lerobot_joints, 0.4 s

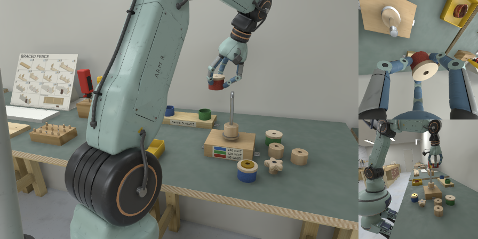R joints 19 17 78 27 78 -103, 509 -64 239, 9 38 -92, 20 90 39, 47, tips 0 -23 147, 31 16 148, -32 17 149. Torso joints 167. Base. Camera -312 -226 458, 86 33 -40, 34 -94 -5
{"j1.pos": 19.0, "j2.pos": 16.9, "j3.pos": 78.3, "j4.pos": 27.2, "j5.pos": 78.3, "j6.pos": -102.7, "grip.pos": 33, "thumb_x.pos": 0.0, "thumb_y.pos": -22.6, "thumb_z.pos": 146.5, "index_x.pos": 31.4, "index_y.pos": 16.5, "index_z.pos": 148.2, "middle_x.pos": -31.9, "middle_y.pos": 17.3, "middle_z.pos": 148.6, "t1.pos": 167.1, "forward.pos": 0.0, "left.pos": 0.0, "turn_left.pos": 0.0}

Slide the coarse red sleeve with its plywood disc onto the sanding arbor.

{"j1.pos": 25.6, "j2.pos": 16.4, "j3.pos": 73.2, "j4.pos": 25.7, "j5.pos": 90.3, "j6.pos": -115.3, "grip.pos": 23, "thumb_x.pos": 0.0, "thumb_y.pos": -20.6, "thumb_z.pos": 145.9, "index_x.pos": 23.2, "index_y.pos": 14.4, "index_z.pos": 146.3, "middle_x.pos": -23.3, "middle_y.pos": 14.6, "middle_z.pos": 147.0, "t1.pos": 167.1, "forward.pos": 0.0, "left.pos": 0.0, "turn_left.pos": 0.0}
